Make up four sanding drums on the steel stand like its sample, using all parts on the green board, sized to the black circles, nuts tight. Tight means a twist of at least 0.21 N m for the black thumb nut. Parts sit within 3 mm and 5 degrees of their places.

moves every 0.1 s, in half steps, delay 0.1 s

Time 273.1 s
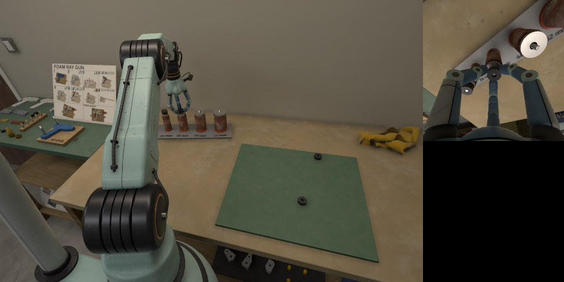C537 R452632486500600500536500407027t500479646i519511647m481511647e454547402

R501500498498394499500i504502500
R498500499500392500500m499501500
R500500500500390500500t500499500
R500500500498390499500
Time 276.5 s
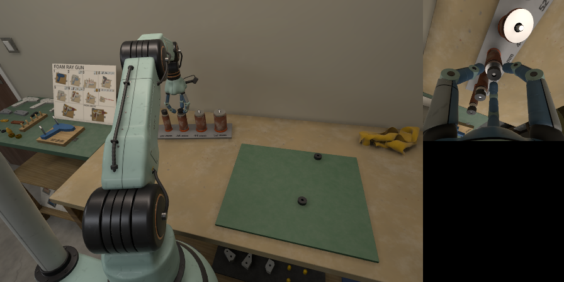C537 R452632486500600500482500402038t500473646i524514647m477514646e454547402

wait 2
Rt500504500i495497500m503498500
R500500500500502500500
R500500500500504500500t500504500m503498500
R500500500500504500500t500504500i495497499m503498500
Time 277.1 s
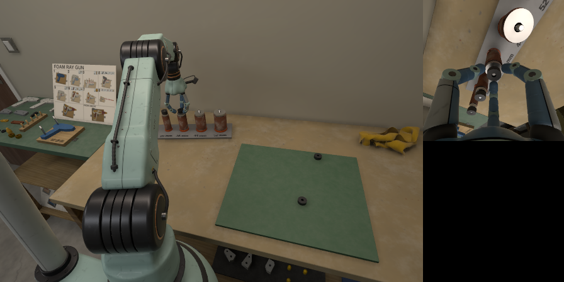C537 R452632486500600500482500402033t500476646i521512647m478513646e454547402

R500500500500506500500t500504500i495497499m503498500
R500500500500512500500t500504500i498499500m504498500
R500500500500522500500t500504500i500501500m504498500
R499500502502536501500t500504500i500501500m499500500
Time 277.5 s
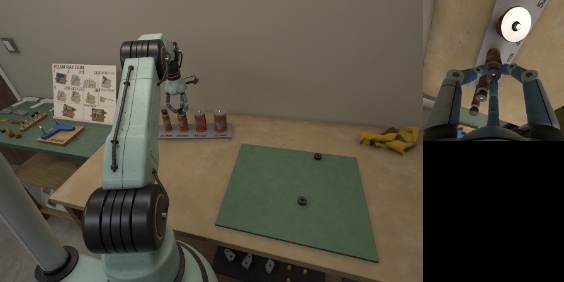C537 R452632486500600500476500403025t500480646i518510647m481511646e454547402

R500500500502566501500t500503498i494497497m504497498
R500500500500592500500t500508496i485491493m511492494
R500500500500604500500t500513493i479488488m518490490
R500498500500606500500t500515493i478488488m518490490
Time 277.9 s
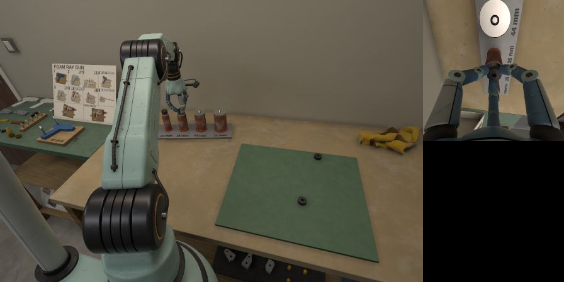C537 R452632486500600500434500425022t500482646i518510646m483509646e454547402

R500498500502606501500
R500498500502606501500
R500498500500606500500m517492491
R500498500500608500500
